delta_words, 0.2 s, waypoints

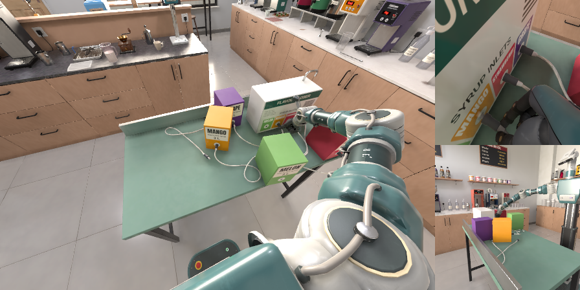R 387 637 612, -52 82 24, 82 40 41, 0, tips 17 37 124, 19 56 126, 7 43 71, -10 40 63, -21 39 57. Base. Camera 689, 0 80 61, 100 0 0

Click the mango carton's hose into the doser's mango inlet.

R left 2 up 1 away 1 tipaway 0t501523490i502475488m500500498r500500498l501500499
